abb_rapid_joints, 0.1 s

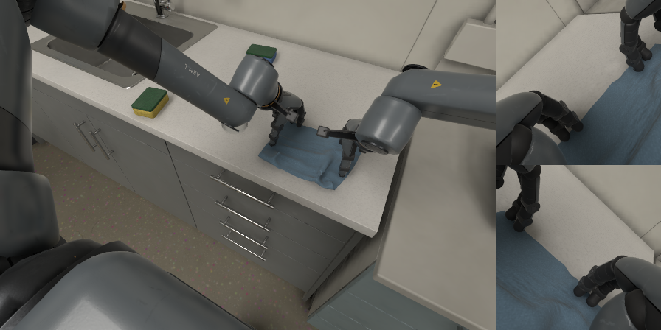R joints 100 39 -101 91 -114 50 -104, 579 36 17, 2 0 -100, 98 19 2, 81, tips 16 -2 124, 28 96 125, 6 96 125, -13 40 67. L joints -66 147 42 114 47 -24 88, 579 195 22, 0 -1 -100, -98 20 -1, 81, tips 16 2 124, 28 -95 125, 6 -96 125, -13 -40 67. Torso joints 651. Camera 115 38 489, 53 31 -79, 50 -87 0
T_ROB_R: MoveAbsJ [99.9,39.4,-101.1,90.7,-114.1,50.2,-103.9], vmax, fine, tool0;
T_ROB_R: g_MoveTo 81.5;
T_ROB_R: Set_thumb [16.4,-2.4,123.5];
T_ROB_R: Set_index [28.0,95.5,124.6];
T_ROB_R: Set_middle [5.6,95.6,124.6];
T_ROB_R: Set_ring [-13.1,40.3,67.0];
T_ROB_L: MoveAbsJ [-65.9,146.9,42.2,113.6,47.1,-23.6,87.9], vmax, fine, tool0;
T_ROB_L: g_MoveTo 81.3;
T_ROB_L: Set_thumb [16.3,2.1,123.6];
T_ROB_L: Set_index [28.0,-95.4,124.7];
T_ROB_L: Set_middle [5.6,-96.0,124.6];
T_ROB_L: Set_ring [-13.1,-40.4,66.5];
Set_torso [650.7];

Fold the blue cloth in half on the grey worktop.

T_ROB_R: MoveAbsJ [99.8,39.3,-101.1,90.5,-114.3,50.2,-103.9], vmax, fine, tool0;
T_ROB_R: g_MoveTo 81.6;
T_ROB_R: Set_thumb [16.6,-2.4,123.6];
T_ROB_R: Set_index [27.8,95.4,124.6];
T_ROB_R: Set_middle [5.6,96.2,124.6];
T_ROB_R: Set_ring [-13.2,39.7,66.8];
T_ROB_L: MoveAbsJ [-66.0,146.7,42.1,113.8,46.9,-23.7,88.0], vmax, fine, tool0;
T_ROB_L: g_MoveTo 81.4;
T_ROB_L: Set_thumb [16.5,2.1,123.6];
T_ROB_L: Set_index [27.8,-95.4,124.6];
T_ROB_L: Set_middle [5.6,-96.2,124.6];
T_ROB_L: Set_ring [-13.4,-40.4,66.6];
